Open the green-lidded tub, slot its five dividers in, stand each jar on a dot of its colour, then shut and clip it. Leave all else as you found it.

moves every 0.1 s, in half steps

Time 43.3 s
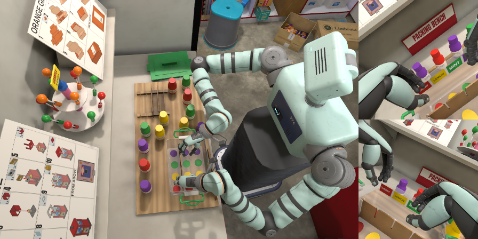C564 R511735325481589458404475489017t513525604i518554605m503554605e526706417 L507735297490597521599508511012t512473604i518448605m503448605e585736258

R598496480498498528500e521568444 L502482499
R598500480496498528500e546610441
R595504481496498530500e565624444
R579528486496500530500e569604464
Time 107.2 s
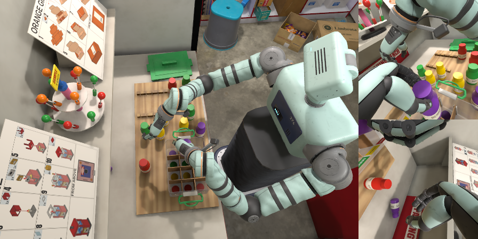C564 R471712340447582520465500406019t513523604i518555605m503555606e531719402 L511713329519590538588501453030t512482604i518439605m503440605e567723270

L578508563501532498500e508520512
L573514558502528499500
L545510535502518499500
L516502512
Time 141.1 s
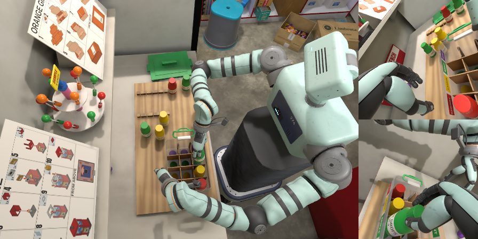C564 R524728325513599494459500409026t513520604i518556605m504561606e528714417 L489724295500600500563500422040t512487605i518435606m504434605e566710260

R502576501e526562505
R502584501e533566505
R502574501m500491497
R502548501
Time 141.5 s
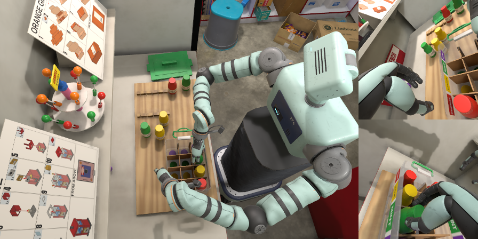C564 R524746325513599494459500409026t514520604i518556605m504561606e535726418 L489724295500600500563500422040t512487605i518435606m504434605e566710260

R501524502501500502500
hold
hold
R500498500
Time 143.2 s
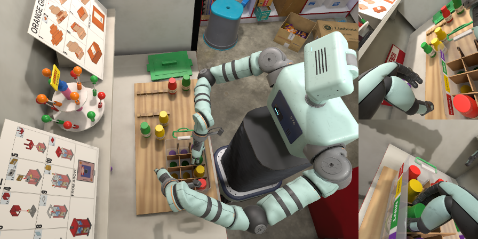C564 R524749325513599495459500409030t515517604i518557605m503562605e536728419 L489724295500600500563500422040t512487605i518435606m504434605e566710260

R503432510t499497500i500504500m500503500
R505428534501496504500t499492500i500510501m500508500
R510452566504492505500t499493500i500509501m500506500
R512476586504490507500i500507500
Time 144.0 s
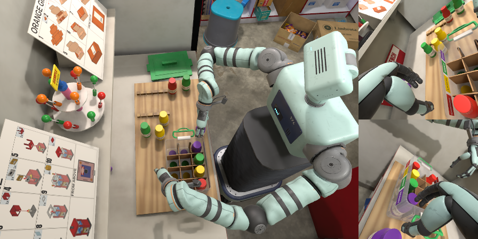C564 R527737356503600498470499405047t513509604i518568605m503569605e539719445 L489724295500600500563500422040t512487605i518435606m504434605e566710260

R510542570504492507500
R507540546
R505516517502498501500
hold
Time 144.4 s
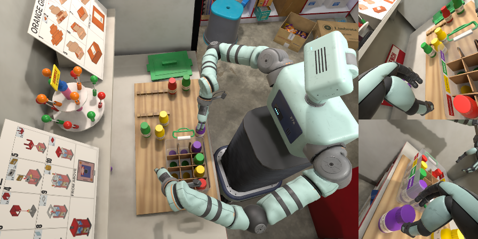C564 R528743364500600500473500404047t513509604i517569605m503569605e548721455 L489724295500600500563500422040t512487605i518435606m504434605e566710260

hold
R502502499t500501500i500499500m500499500
R507518502t500506500i500495500m500495500
R509532502
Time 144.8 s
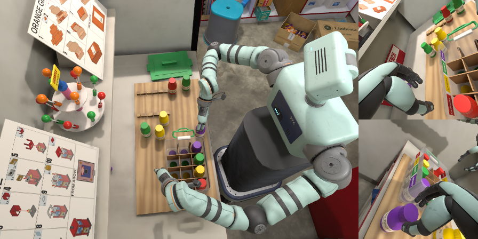C564 R529747364500600500473500404042t513512604i517566605m503566605e549722455 L489724295500600500563500422040t512487605i518435606m504434605e566710260

R506530500i500495500m500495500
R504520499t500504500i500495500m500495500e511522495
Rt500504500m500495500
Ri500496500m500495500
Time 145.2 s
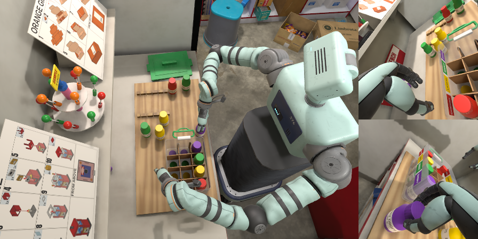C564 R529751364500600500473500404033t513516605i517561605m503561605e551727455 L489724295500600500563500422040t512487605i518435606m504434605e566710260

Rt499500500i500501500m501500500
Rt500504499i500499500m501499499
Rt500509498i500496499m500498499
Rt501511498i500493499m500496499
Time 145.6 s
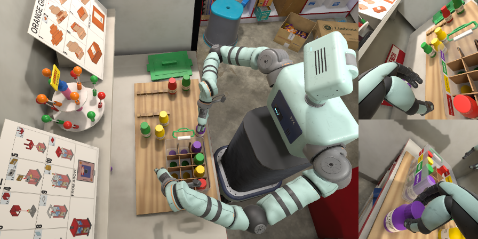C564 R529750364500600500473500404032t513517604i517561605m504561605e551726455 L489724295500600500563500422040t512487605i518435606m504434605e566710260

hold
R502492499i500493499m500495499
R502466499500504500500
R502436499500510500500t501510498
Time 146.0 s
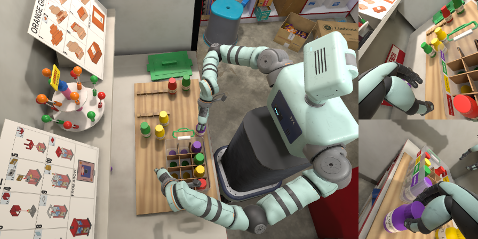C564 R529746364500600500471500404030t513517604i518560605m503560605e550724455 L489724295500600500563500422040t512487605i518435606m504434605e566710260

R502414499500516500500
R502400499500520500500e459430495
R502396499500522500500e460424491
R498398494500524500500
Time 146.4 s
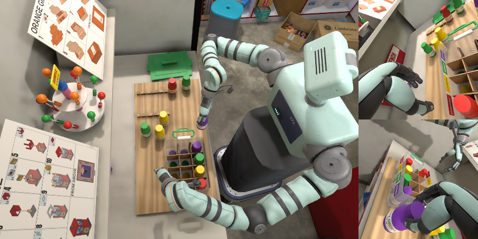C564 R529724364500600500456500410030t513517604i518560605m503560605e541709454 L489724295500600500563500422040t512487605i518435606m504434605e566710260

R488408480500528500500
R476420465499532498500
R464444446499534498500
R454470432500534500500e457472421
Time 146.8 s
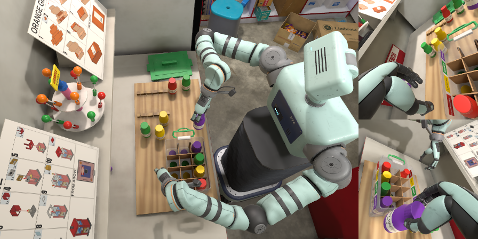C564 R523711357501600501438501422030t513517604i518560605m503560605e531692445 L489724295500600500563500422040t512487605i518435606m504434605e566710260

R446488426501534502500e462488411
R445502424499534502500
R454526434499534502500
R465542450499532502500
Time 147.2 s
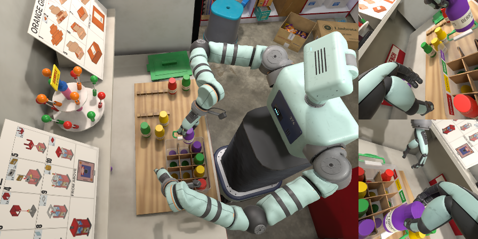C564 R510713340501600501418501443030t513517604i518560605m503560605e525689426 L489724295500600500563500422040t512487605i518435606m504434605e566710260

R482530472499520502500
hold
R502500501
hold
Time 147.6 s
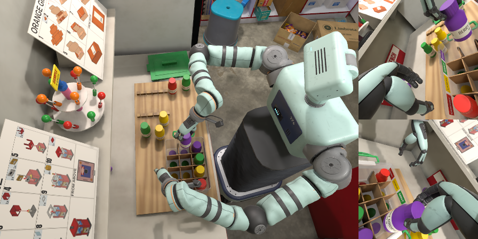C564 R509716337500600500414501448030t513517604i518560605m503560605e524691422 L489724295500600500563500422040t512487605i518435606m504434605e566710260

hold
hold
R502540499
R504582499499500502500
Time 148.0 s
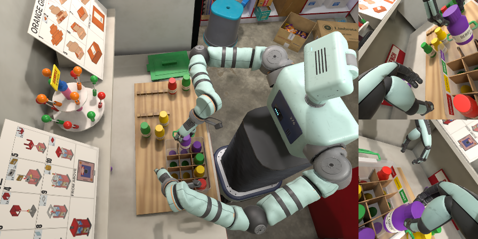C564 R508723337500600500415500448030t513517604i518560605m503560605e524694422 L489724295500600500563500422040t512487605i518435606m504434605e566710260

R502586501
R503576503
R504580501501500502500e518566503
R504584501
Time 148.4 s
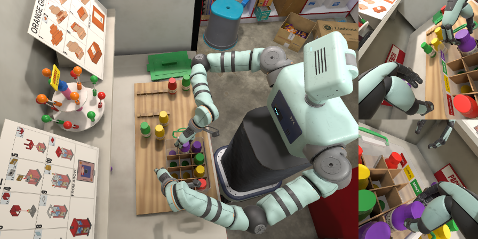C564 R509740337499600500415499448030t513517604i518560605m503560605e527708424 L489724295500600500563500422040t512487605i518435606m504434605e566710260

R502564501
R502534501
R502512501
hold
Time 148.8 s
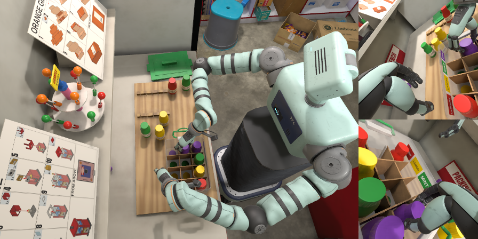C564 R509750337499600500415499448030t513517604i518560605m503560605e530715424 L489724295500600500563500422040t512487605i518435606m504434605e566710260

hold
R502498499t500505499i500497499m500498499
Rt500499500i500499500m500499500
Ri500501500m500501500
R502490501500498500500t500499500i500502500m500502500
R499454502503488503500t500498500i500503500m500503500
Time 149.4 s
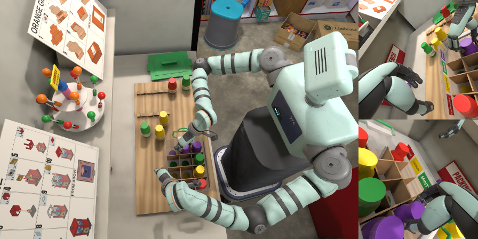C564 R509750337499600500415499448033t513516604i518561605m503561605e530714424 L489724295500600500563500422040t512487605i518435606m504434605e566710260

R493418506507476509500t500497500i500503500m500503500
R482416516507470510500t500494500i500506500m500507500
R468432528507468510500i500506500
R453456538509468510500
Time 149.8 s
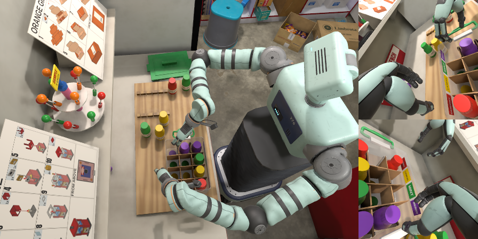C564 R505735340492600504426497433042t513512604i518566605m503567605e527704429 L489724295500600500563500422040t512487605i518435606m504434605e566710260

R442476546509468510500
R436490552509468510500
R434498554509468510500
R439510549507466510500
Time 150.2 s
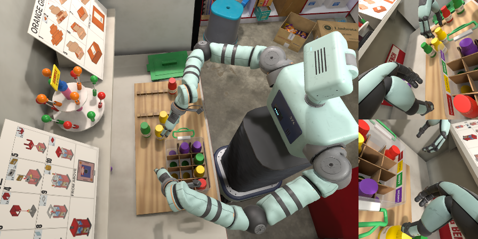C564 R489731352483598508448498415047t513509604i518569605m503569605e530702438 L489724295500600500563500422040t512487605i518435606m504434605e566710260

R447524542508466512500
R462548534510468512500
R475564522509470510500t499500500
R488544510504482507500
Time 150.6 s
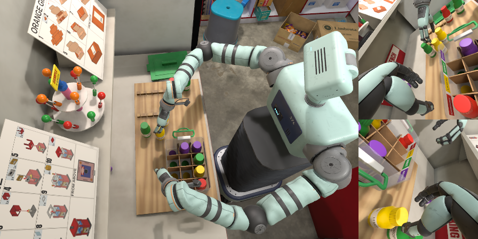C564 R479741359474596508471500404047t513509604i518569605m503569605e533708441 L489724295500600500563500422040t512487605i518435606m504434605e566710260

R499512502
hold
hold
hold
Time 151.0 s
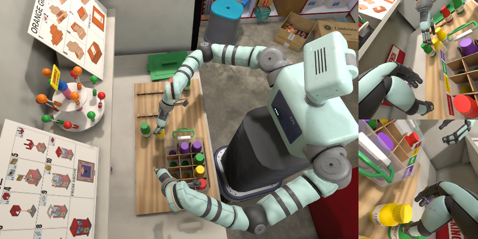C564 R479743360472596508473500404047t512509604i518569605m503569605e533709441 L489724295500600500563500422040t512487605i518435606m504434605e566710260

R505518503t500503500i500497500m500497500
R507540502502500501500t500506500i500495500m500495500
R507534502i500495500m500495500
R504518501t500505500i500495500m500495500
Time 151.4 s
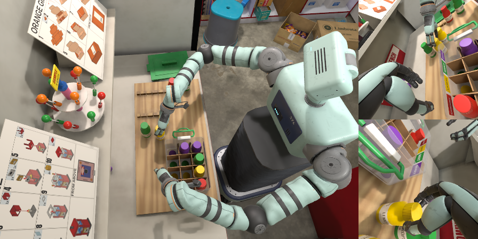C564 R480749360472595509473501404039t512513604i518565605m503565605e534712442 L489724295500600500563500422040t512487605i518435606m504434605e566710260

R504506499t500504500i500495500m500495500
R502500499500498500500i500495500m500495500
R502498499t500504500i500495500m500495500
Rt500501500i500499500m501499500
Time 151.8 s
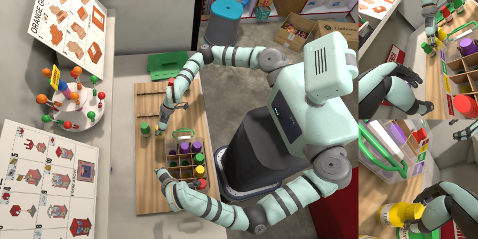C564 R480750360471595508474501404032t512516604i518560605m503560606e535713441 L489724295500600500563500422040t512487605i518435606m504434605e566710260

Rt501506499i500498499m501499499
Rt501510498i500496499m500498499
Rt501511498i499495499m500497499
R502492499t501511498i499493499m500495499
R502466499500496500500
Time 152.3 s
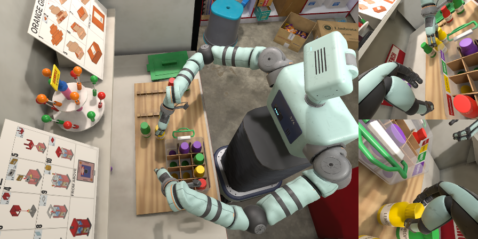C564 R480750360472595508474501404031t513517604i518560605m503561605e535713441 L489724295500600500563500422040t512487605i518435606m504434605e566710260

R502434501500492500500t500509499i500494499
R504410501500484500500t500508499i500495499m500496499
R504398499500478500500t500509499
R504394493500476500500t500511498i500494499
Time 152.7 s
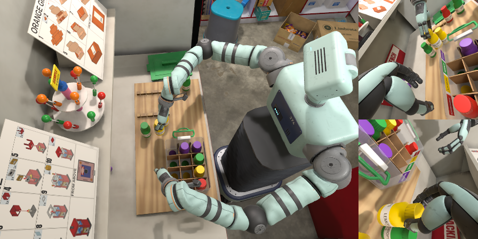C564 R480736360471596506483501402030t513517604i518559605m503560606e532703442 L489724295500600500563500422040t512487605i518435606m504434605e566710260

R508398485500474500500
R516416462500468500500m501495499
R524438439500466500500
R529464421500466500500
